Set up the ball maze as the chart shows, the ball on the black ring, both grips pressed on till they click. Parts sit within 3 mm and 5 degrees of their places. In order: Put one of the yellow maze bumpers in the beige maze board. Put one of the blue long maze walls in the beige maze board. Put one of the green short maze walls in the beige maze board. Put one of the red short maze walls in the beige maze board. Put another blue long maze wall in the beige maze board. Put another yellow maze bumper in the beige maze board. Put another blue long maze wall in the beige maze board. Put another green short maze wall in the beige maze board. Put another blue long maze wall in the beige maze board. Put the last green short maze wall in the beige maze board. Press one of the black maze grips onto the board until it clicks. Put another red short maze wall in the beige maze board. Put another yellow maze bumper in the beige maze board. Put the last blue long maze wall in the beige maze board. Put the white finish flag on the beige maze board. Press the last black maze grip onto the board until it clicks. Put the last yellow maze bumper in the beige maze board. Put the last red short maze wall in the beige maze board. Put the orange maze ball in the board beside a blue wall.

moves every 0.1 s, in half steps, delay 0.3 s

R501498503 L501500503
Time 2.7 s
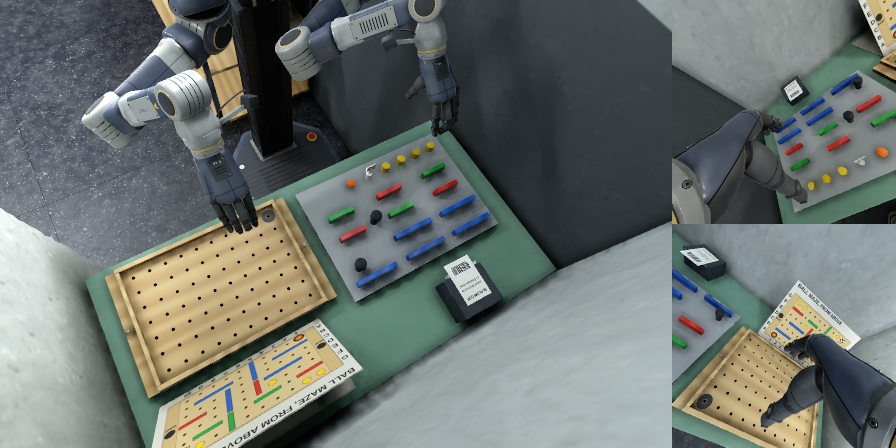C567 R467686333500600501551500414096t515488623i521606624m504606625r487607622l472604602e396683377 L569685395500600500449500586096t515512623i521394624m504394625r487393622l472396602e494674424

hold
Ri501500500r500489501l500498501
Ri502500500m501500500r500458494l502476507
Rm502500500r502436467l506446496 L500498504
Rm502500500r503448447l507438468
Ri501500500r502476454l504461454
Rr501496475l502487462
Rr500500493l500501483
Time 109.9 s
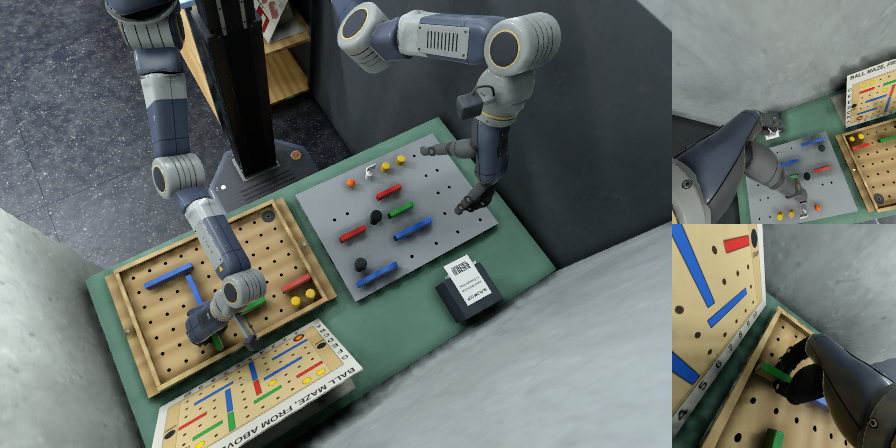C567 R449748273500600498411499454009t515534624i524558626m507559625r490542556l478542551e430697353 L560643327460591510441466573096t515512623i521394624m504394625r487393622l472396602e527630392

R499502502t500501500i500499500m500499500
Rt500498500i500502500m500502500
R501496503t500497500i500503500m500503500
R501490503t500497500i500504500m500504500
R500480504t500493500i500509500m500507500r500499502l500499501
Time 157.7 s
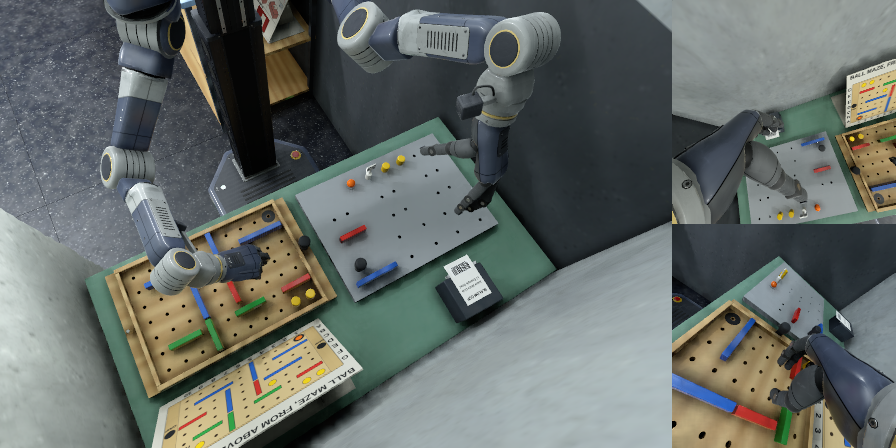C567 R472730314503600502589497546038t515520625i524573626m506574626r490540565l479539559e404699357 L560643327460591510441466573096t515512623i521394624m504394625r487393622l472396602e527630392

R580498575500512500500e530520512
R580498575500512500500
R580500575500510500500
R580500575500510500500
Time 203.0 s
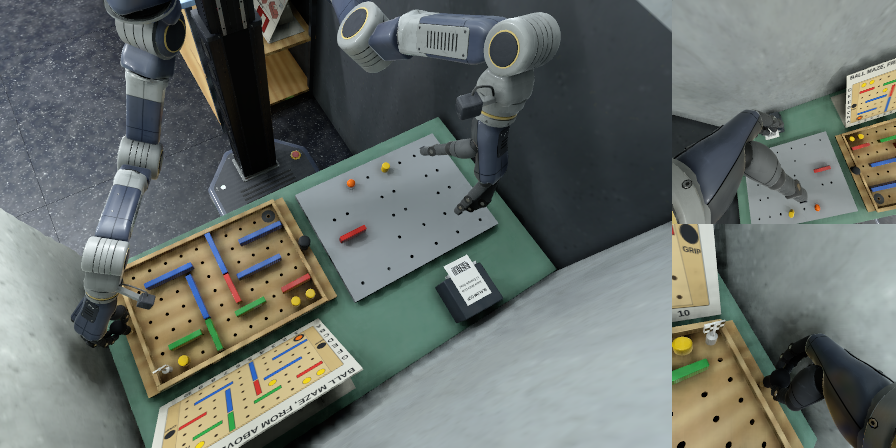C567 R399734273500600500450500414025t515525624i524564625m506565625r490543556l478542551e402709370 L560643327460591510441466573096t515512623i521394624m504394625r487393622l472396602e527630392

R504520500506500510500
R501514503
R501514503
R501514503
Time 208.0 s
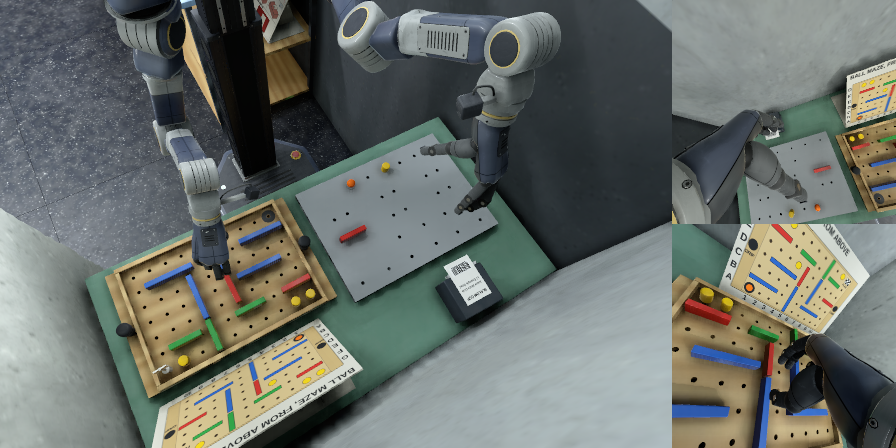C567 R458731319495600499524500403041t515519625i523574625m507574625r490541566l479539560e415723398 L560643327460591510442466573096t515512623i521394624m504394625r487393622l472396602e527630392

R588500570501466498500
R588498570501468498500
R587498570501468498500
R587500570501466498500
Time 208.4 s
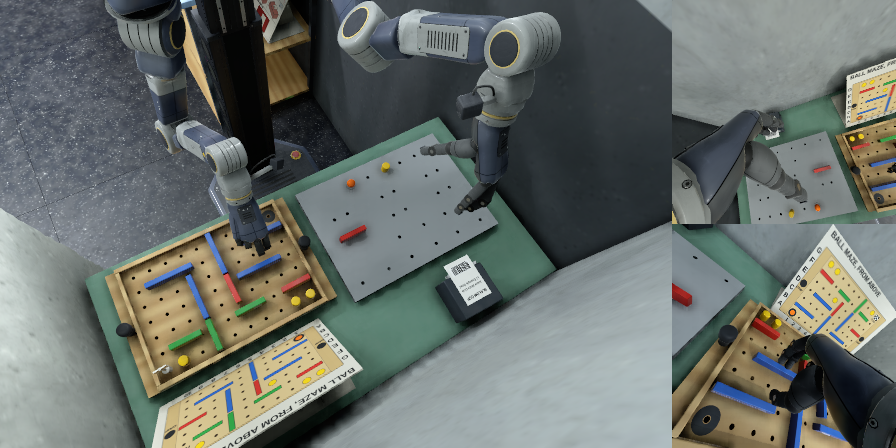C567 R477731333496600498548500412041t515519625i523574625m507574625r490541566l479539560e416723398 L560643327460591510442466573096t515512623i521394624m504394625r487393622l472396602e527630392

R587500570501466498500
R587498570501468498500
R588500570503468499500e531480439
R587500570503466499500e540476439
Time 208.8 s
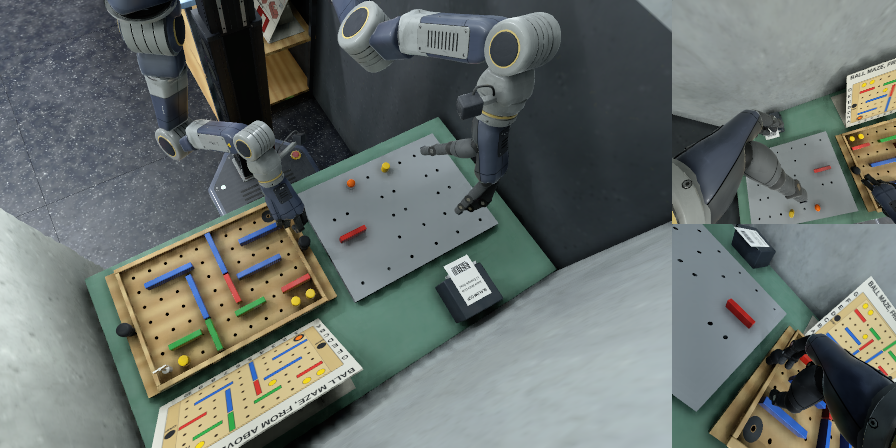C567 R497731349497600498568500427041t515519625i523574625m507574625r490541566l479539560e419721390 L560643327460591510441466573096t515512623i521394624m504394625r487393622l472396602e527630392

R587500570501466498500e549476448
R587498570502466496500e556474456
R587500570502468496500
R587502568501468498500
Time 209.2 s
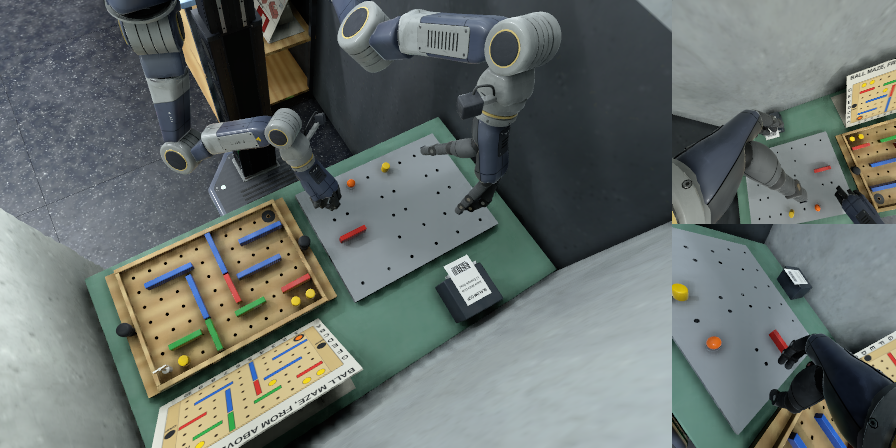C567 R516731364498600498584501446041t515519625i523574625m507574625r490541566l479539560e428717378 L560643327460591510441466573096t515512623i521394624m504394625r487393622l472396602e527630392

R587504568503466499500
R587506568504466497500
R586512567502468496500
R583518563501470498500e567464498
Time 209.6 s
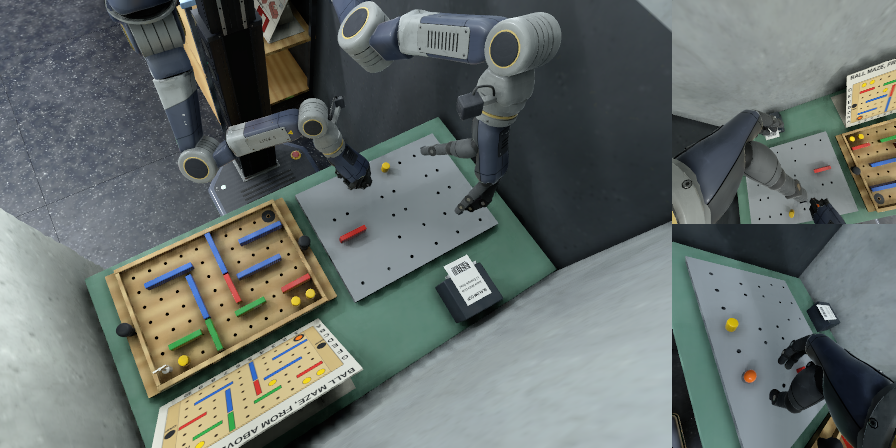C567 R535732379499600498595501469041t515519625i523574625m507574625r490541566l479539560e443710371 L560643327460591510441466573096t515512623i521394624m504394625r487393622l472396602e527630392

R567524554501474498500
R548526538502480496500
R527526522502490496500
R510522507501496498500
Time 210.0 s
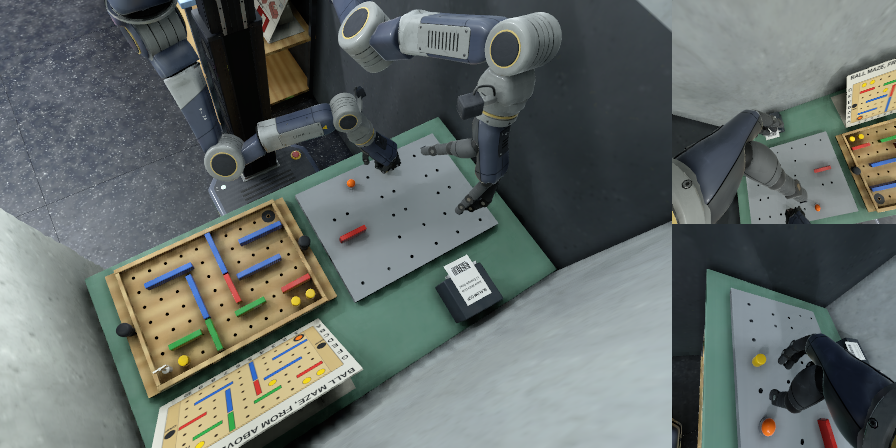C567 R554735393499600499600501492041t515519625i523574625m507574625r490541566l479539560e457702371 L560643327460591510441466573096t515512623i521394624m504394625r487393622l472396602e527630392

R500514500
R497506501
hold
hold
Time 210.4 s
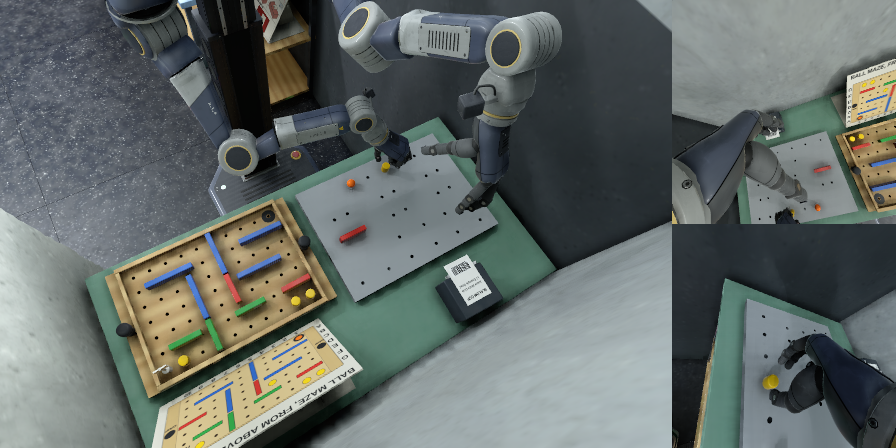C567 R560741397499600500600501500041t515519625i523574625m507574625r490541566l479539560e460702373 L561643327460591510442466573096t515512623i521394624m504394625r487393622l472396602e527630392

hold
hold
R498500499
R496500498
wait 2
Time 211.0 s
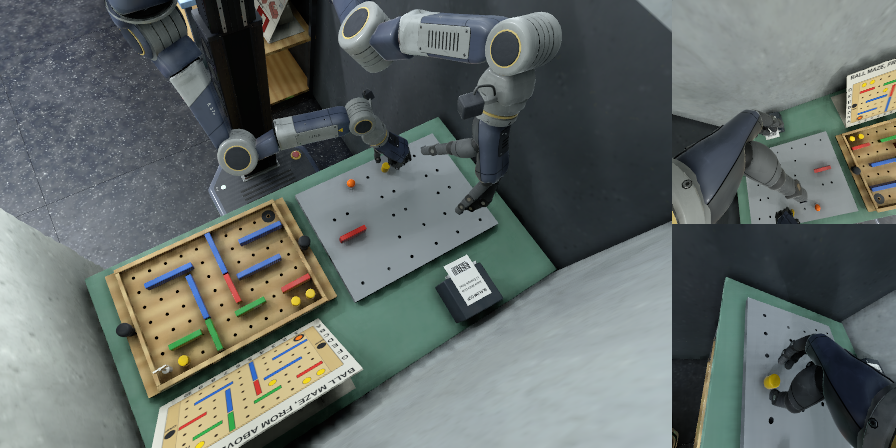C567 R559741397500600500600500500041t515519625i523574625m507574625r490541566l479539560e460702373 L561643327460591510442466573096t515512623i521394624m504394625r487393622l472396602e527630392

R497500501
hold
hold
hold
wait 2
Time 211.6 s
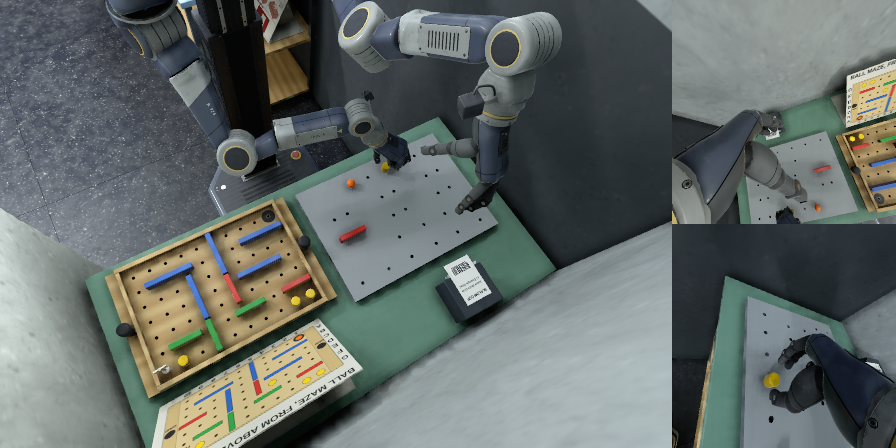C567 R559742397500600500600500500041t515519625i523574625m507574625r490541566l479539560e459703373 L560643327460591510442466573096t515512623i521394624m504394625r487393622l472396602e527630392

R497514501t500506500i500496500m500495500
R497528501
R497530501i500496500m500495500
R497522501t500505500i500496500m500495500
R496514503t500505500i500496500m500495500
R497506501i500496500m500495500
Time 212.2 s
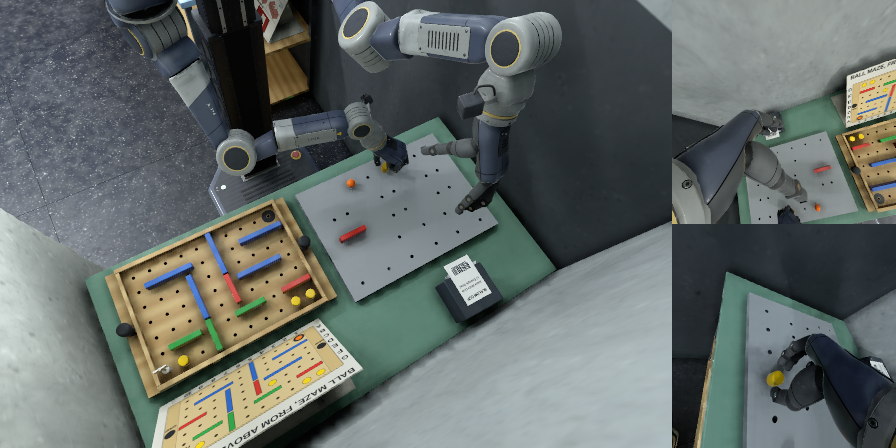C567 R559746397500600500600500500031t515524625i523571625m507570625r490541566l479539560e458704374 L560643327460591510442466573096t515512623i521394624m504394625r487393622l472396602e527630392

Rt500505500i500496500m500495500
Rt500505500i500496500m500495500
Ri500496500m500497500
Rt500499499i500496500m500500499
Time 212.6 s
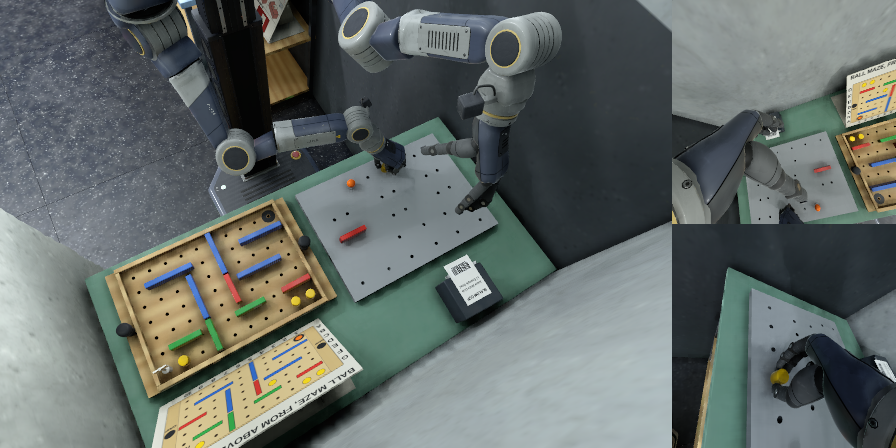C567 R559748397500600500600500500021t515529625i523566625m507564626r490541566l479539560e458704375 L560643327460591510442466573096t515512623i521394624m504394625r487393622l472396602e527630392

Rt500499499i500496500
R499494502t500506499i500499500m500496499
R499486502t501513497i500499499m499494498r500500498l500500498
R497472501t501511498m499495499r500500497
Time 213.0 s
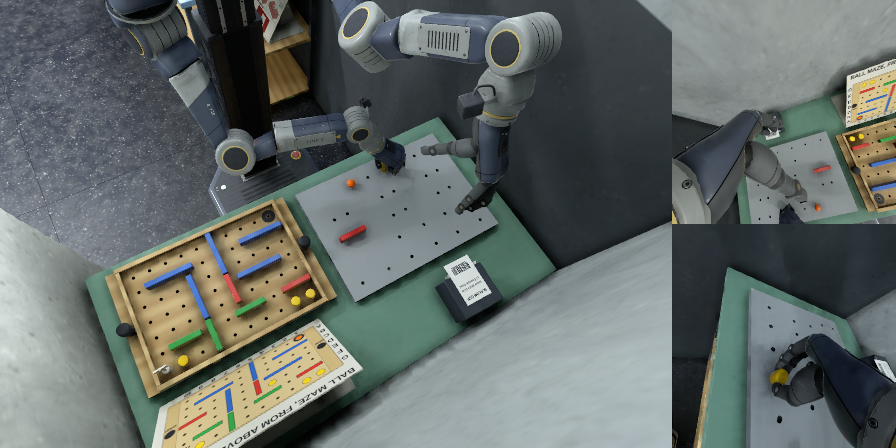C567 R559748397500600500600500500019t515529624i524562625m507563625r490541566l479539560e458704375 L560643327460591510442466573096t515512623i521394624m504394625r487393622l472396602e527630392

R493460497t501510498i499497499m500495498l501500497
R483450485i499496499m500494498r500500497
R470448470r500500497l501501497e481494474
R451454453t500510497m500493498e464500468
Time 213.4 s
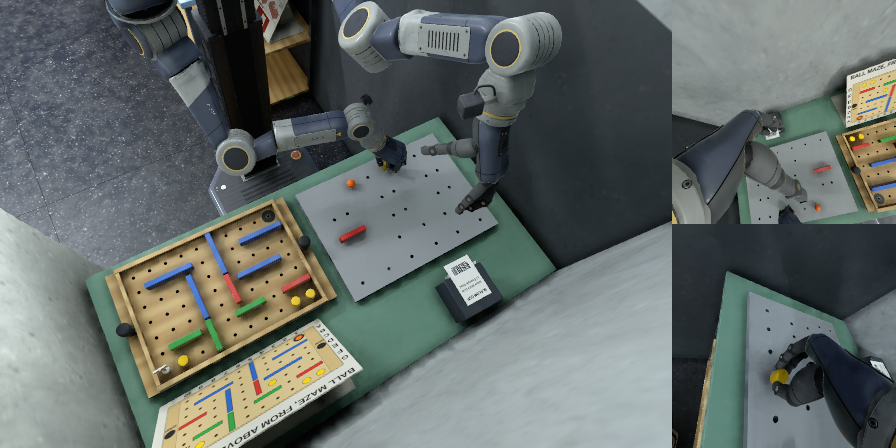C567 R559743396500600500600500500016t516532624i524563625m506563626r490540563l479539558e458703374 L561643327460591510442466573096t515512623i521394624m504394625r487393622l472396602e527630392

R439462438t500512496i499495498m500493497r500500497l500500498
R428470428t500513496m500492497l500500498
R423478424r500501497l500500498
R422484421l500501498
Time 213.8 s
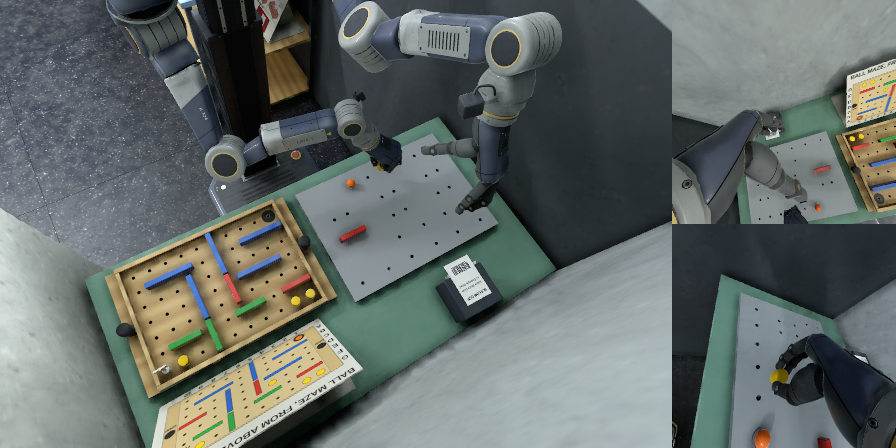C567 R549733386500600500600500499016t516532625i524563625m506563626r490540560l479540555e450704368 L561643327460591510442466573096t515512623i521394624m504394625r487393622l472396602e527630392

R422490421
R422494421r499501498l500501499e435510493
R420496420
R420498420
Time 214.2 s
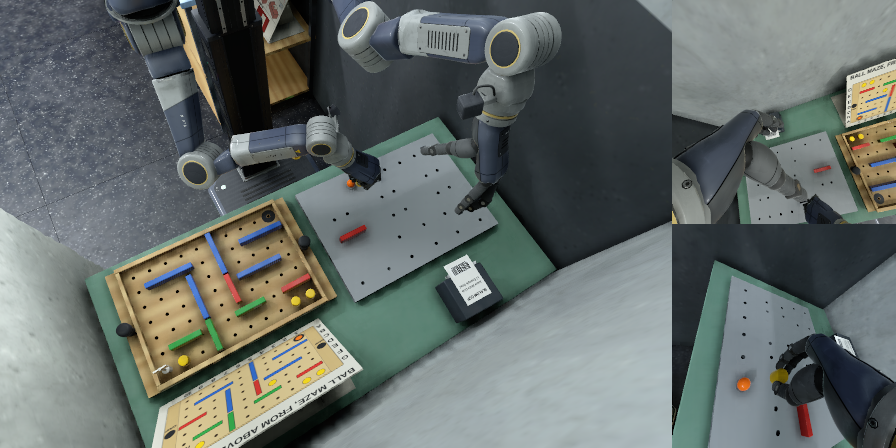C567 R533729369501600500600499499016t516532624i523563625m506562626r491541558l479540552e435708366 L560643327460591510442466573096t515512623i521394624m504394625r487393622l472396602e527630392

R422500421r500501499l500501499
R422500421
R423498419
R422500421
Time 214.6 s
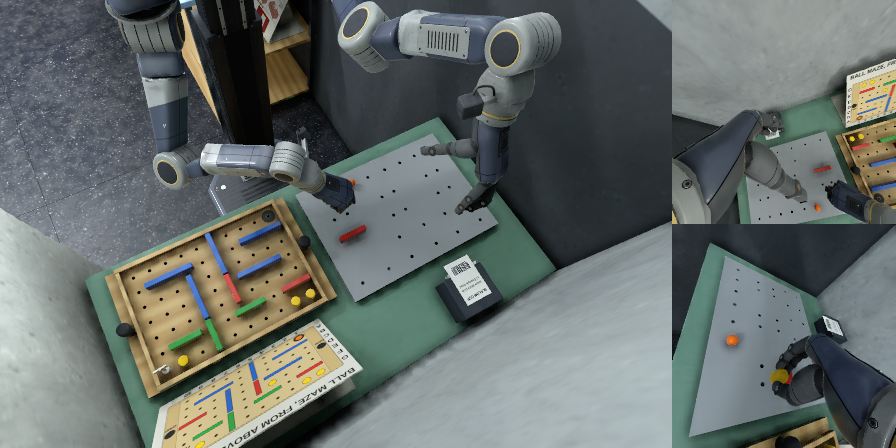C567 R516729351501600500600499500016t516532624i523563625m506562626r490542556l478541551e422711367 L560643327460591510442466573096t515512623i521394624m504394625r487393622l472396602e527630392

R424502422e463488489
R424502422
R422504421499500502500
R422506421
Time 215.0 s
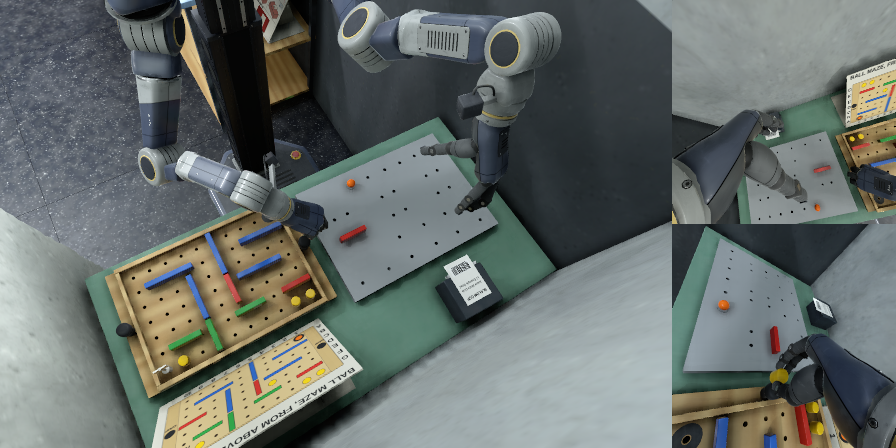C567 R499729334501600500600499500016t516532624i523563625m506562626r490543556l478542551e413710367 L560643327460591510442466573096t515512623i521394624m504394625r487393622l472396602e527630392

R424510422
R426516423
R429524429t499512496m499491496
R442530444
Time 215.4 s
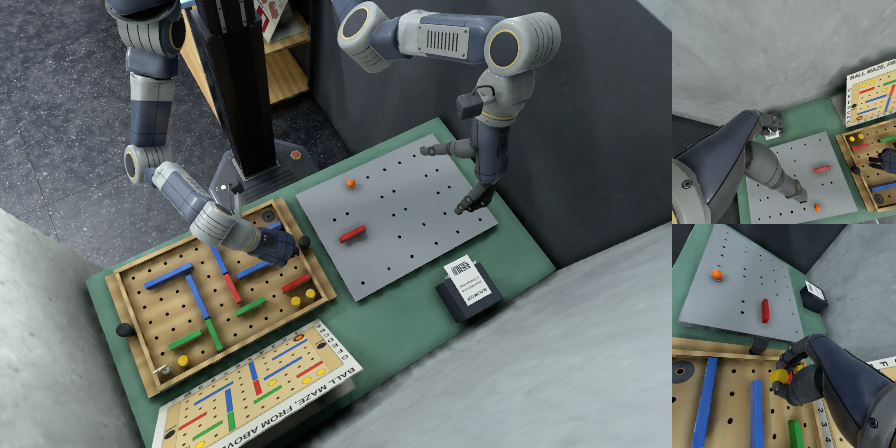C567 R482731316500600500600500500016t516532624i523563625m506562626r490543556l478542551e407707365 L560643327460591510441466573096t515512623i521394624m504394625r487393622l472396602e527630392

R459534461e490488489
R479530479
R494524495
R501514503
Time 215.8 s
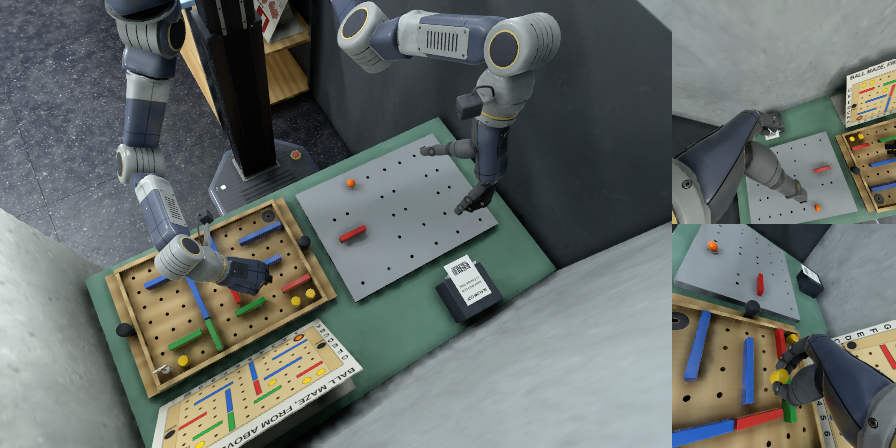C567 R469737303500600500600500500016t515532624i523562625m506562625r490543556l478542551e404705363 L560643327460591510441466573096t515512623i521394624m504394625r487393622l472396602e527630392

R501506503
hold
hold
hold
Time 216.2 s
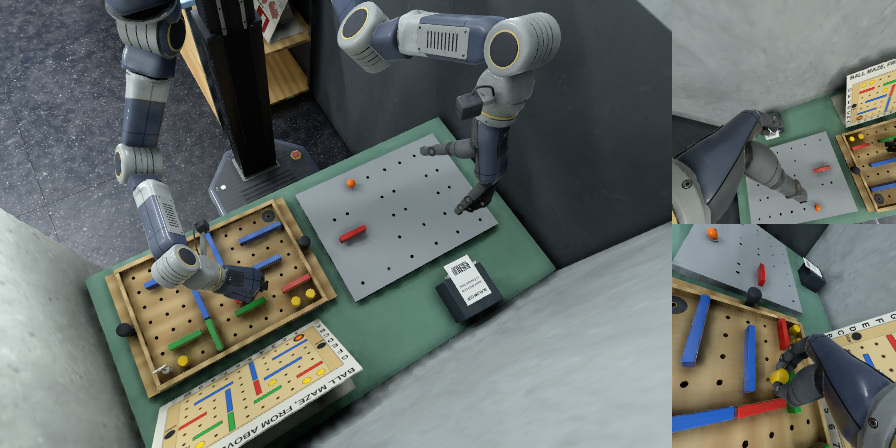C567 R468741302500600500600500500016t515532624i523562625m506562625r490543556l478542551e404705363 L560643327460591510441466573096t515512623i521394624m504394625r487393622l472396602e527630392

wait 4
R502498505
hold
hold
R501498503
hold
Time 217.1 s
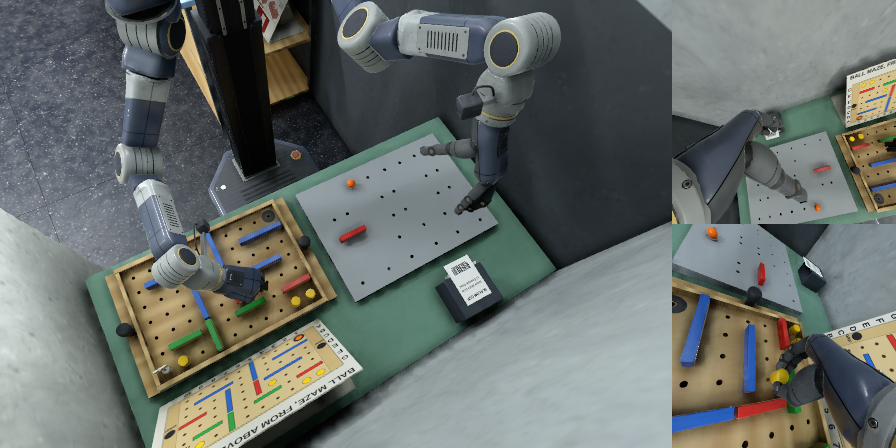C567 R468741302500600500600500500016t515532624i523562625m506562625r490543556l478542551e404705363 L560643327460591510441466573096t515512623i521394624m504394625r487393622l472396602e527630392

R501500503
R501512503497500501500
R503522504496500503500
R503520504
R501512503
R501512503498500499500
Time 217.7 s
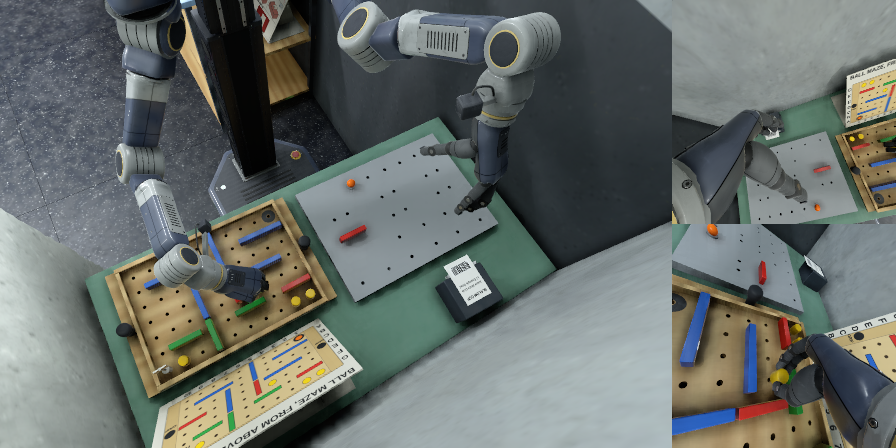C567 R468744302499600499600501500016t515532624i523562625m506562625r490543556l478542551e404706364 L560643327460591510441466573096t515512623i521394624m504394625r487393622l472396602e527630392

R501514503
R498510504t499512497i500496499
hold
hold
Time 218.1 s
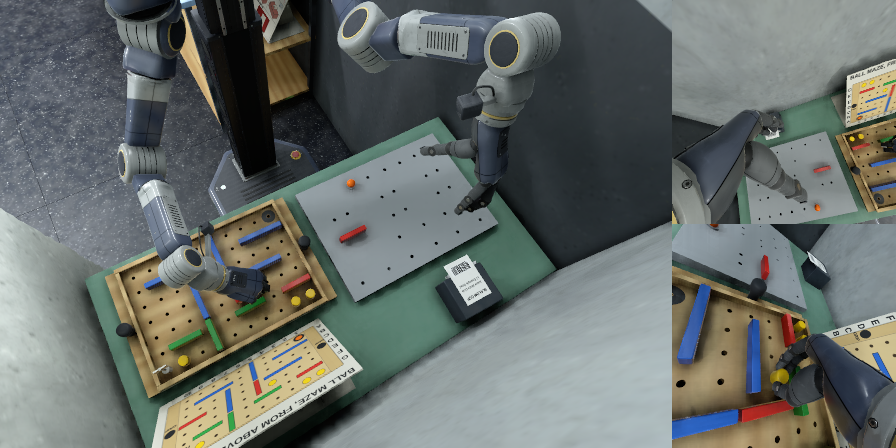C567 R469747302499600498600501500016t515532624i523562625m506562625r490543556l478542551e405707365 L560643327460591510441466573096t515512623i521394624m504394625r487393622l472396602e527630392

hold
R501500503t499509498i499497500m500493497
R501502503t500503499i500499500m500498499
Rt500499500i500501500m500501500
R499498502t500498500i500503500m500502500
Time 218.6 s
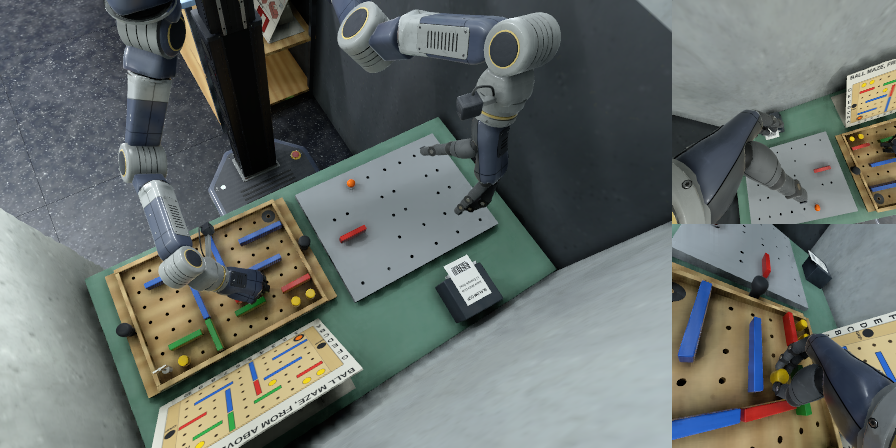C567 R469748302499600498600501500016t514531625i524562625m506562625r490543556l478542551e405707365 L560643327460591510441466573096t515512623i521394624m504394625r487393622l472396602e527630392

R499492502t500497500i500504500m500503500
R501482503t500496500i500505500m500504500
R506466505500502500500t500494500i500505500m500506500r500500503l500498504
R513454510500506500500i500503500r500499503l500499503
R534452522500516500500t501498500r500498507l501498506
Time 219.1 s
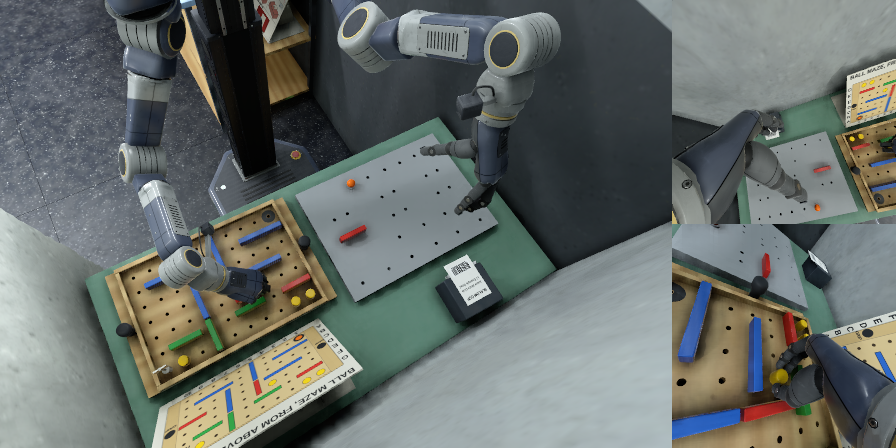C567 R469747302499600498600501500023t514528625i524566625m506565625r490543556l478542551e405707365 L560643327460591510441466573096t515512623i521394624m504394625r487393622l472396602e527630392

R554456535500524500500m501501500r500499504l500500503
R572466545500530500500l500500503e517510510
R578476550500536500500r500500502l500500502
R580486551500536500500
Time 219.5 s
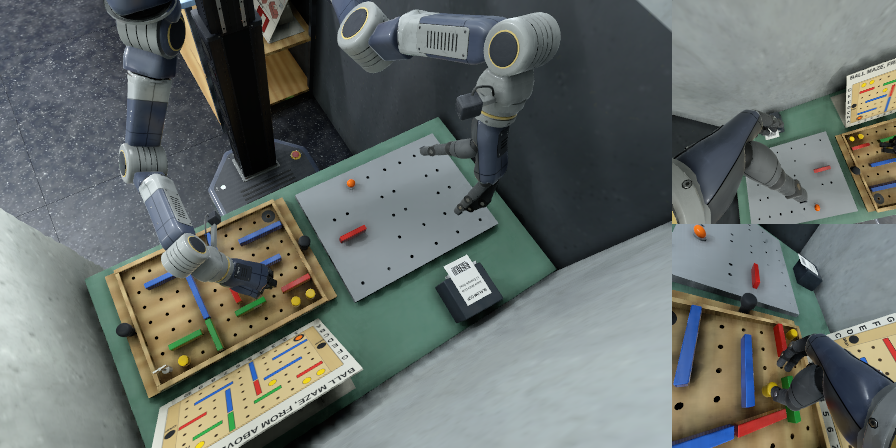C567 R475737306499600498599501489031t515524625i524569625m506570625r490541562l478540556e406708366 L560643327460591510441466573096t515512623i521394624m504394625r487393622l472396602e527630392

R580492551501536498500r500500502
R580494551501538498500i500501501r500500502l501500501
R580496551501538498500
R580498551501536498500
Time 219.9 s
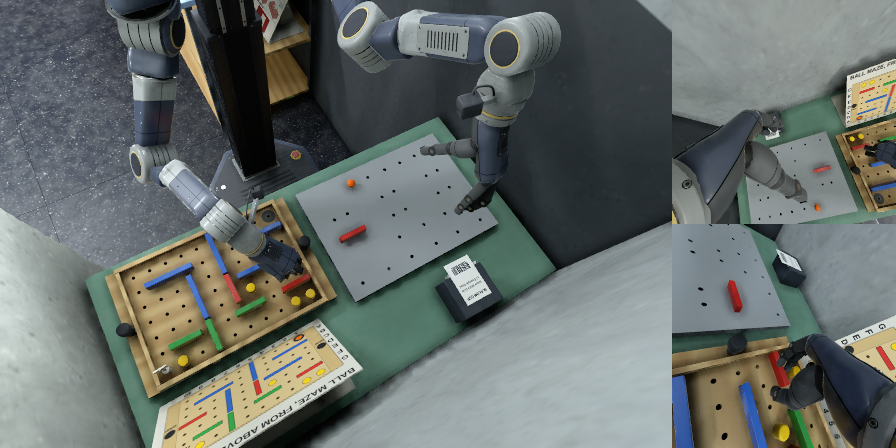C567 R493734316498600499593501463031t515524625i524569625m507570625r490541564l478540558e412711369 L560643327460591510441466573096t515512623i521394624m504394625r487393622l472396602e527630392

R580500551500536500500r500499501l500499501
R580502551498536499500e557492487
R580504551499538497500e561488487
R578508550501538498500
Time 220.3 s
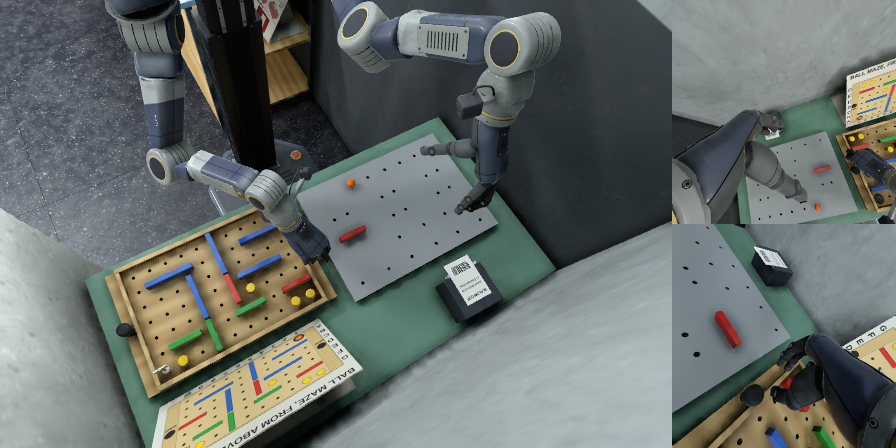C567 R510734327499600500579501438031t515524625i524570626m507570625r490541565l479540559e423712369 L560643327460591510441466573096t515512623i521394624m504394625r487393622l472396602e527630392

R575510548501536498500
R563516541499530497500
R547522531498522499500
R526522519500512500500
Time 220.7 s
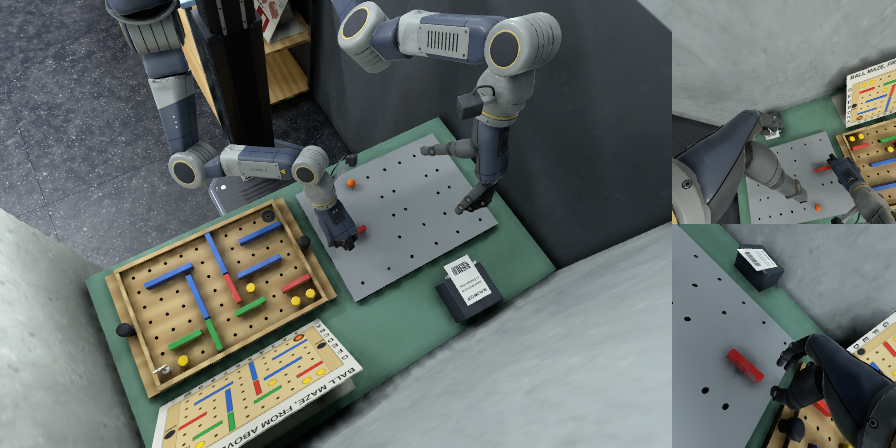C567 R528736338499600501559501419031t515524625i524570626m507570625r490540566l479539560e438709367 L560643327460591510441466573096t515512623i521394624m504394625r487393622l472396602e527630392

R510518507
R501512503501502498500
hold
hold
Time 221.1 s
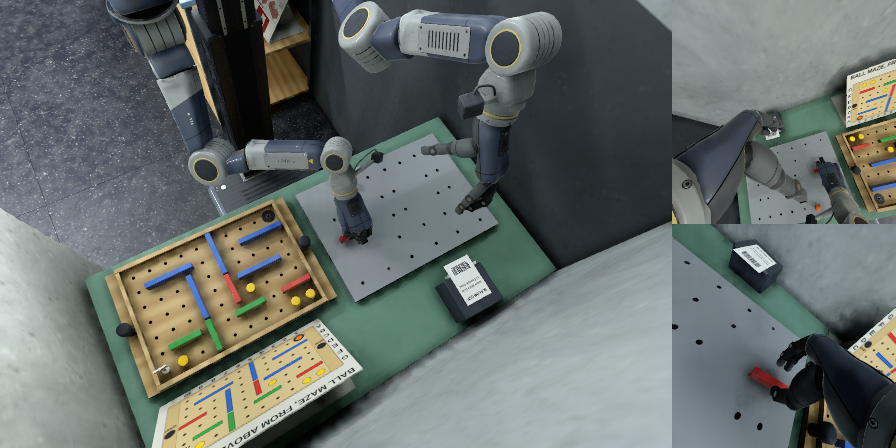C567 R535740342499600500550500413031t515524625i524570626m507570625r490540566l479539560e445708369 L561643327460591510442466573096t515512623i521394624m504394625r487393622l472396602e527630392

hold
hold
R497500501
hold
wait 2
